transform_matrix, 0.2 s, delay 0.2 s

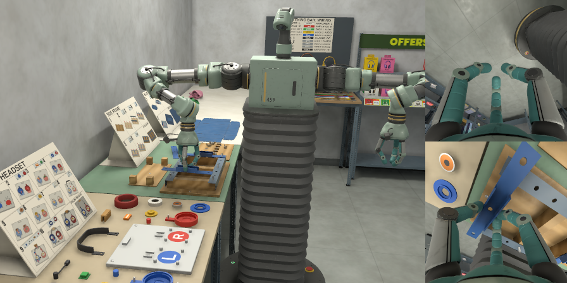R 261 -370 96, 14 2 -99, -99 1 -14, 19, tips 0 -33 146, 2 7 145, -9 7 143. L 314 410 188, 0 0 -100, 0 -100 0, 21, tips 0 19 146, 16 -9 147, -16 -9 147. Base. Camera 1875 -31 702, -95 -14 -29, -15 99 1
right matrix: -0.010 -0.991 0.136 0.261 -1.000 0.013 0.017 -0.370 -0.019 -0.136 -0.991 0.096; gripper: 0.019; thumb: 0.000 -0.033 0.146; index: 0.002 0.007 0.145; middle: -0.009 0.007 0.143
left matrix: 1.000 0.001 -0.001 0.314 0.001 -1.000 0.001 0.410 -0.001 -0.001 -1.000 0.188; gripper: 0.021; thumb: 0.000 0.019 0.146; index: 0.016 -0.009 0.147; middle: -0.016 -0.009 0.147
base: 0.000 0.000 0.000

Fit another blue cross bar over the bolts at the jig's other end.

right matrix: -0.011 -0.990 0.140 0.271 -1.000 0.013 0.014 -0.377 -0.015 -0.140 -0.990 0.096; gripper: 0.004; thumb: 0.000 -0.013 0.139; index: -0.015 -0.008 0.130; middle: 0.005 -0.003 0.133
left matrix: 1.000 0.000 -0.002 0.315 0.000 -1.000 0.001 0.409 -0.002 -0.001 -1.000 0.188; thumb: 0.000 0.019 0.147
base: -0.005 0.005 0.000
